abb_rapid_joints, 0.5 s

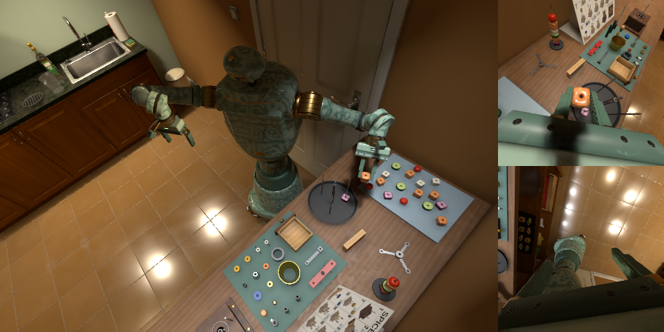R joints 136 53 -93 113 -106 134 -166, 365 -240 1241, 0 0 -100, 0 -100 0, 110. L joints -28 42 79 135 122 -115 32, 284 504 1102, 69 -5 -72, -8 -100 -1, 30. Torso joints 344. Base. Camera 885 408 1980, -50 -34 -80, -33 93 -19
T_ROB_R: MoveAbsJ [135.9,53.4,-93.5,113.5,-106.2,134.3,-165.7], vmax, fine, tool0;
T_ROB_R: g_MoveTo 110.0;
T_ROB_L: MoveAbsJ [-28.5,41.7,78.9,134.8,122.3,-114.7,31.6], vmax, fine, tool0;
T_ROB_L: g_MoveTo 30.4;
Set_torso [344.5];
Set_base [0.0,0.0,0.0];

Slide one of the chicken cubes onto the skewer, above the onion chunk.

T_ROB_R: MoveAbsJ [135.8,53.5,-93.5,113.5,-106.2,134.2,-165.6], vmax, fine, tool0;
T_ROB_L: MoveAbsJ [-29.3,40.1,78.0,134.2,135.4,-116.6,17.4], vmax, fine, tool0;
T_ROB_L: g_MoveTo 28.7;
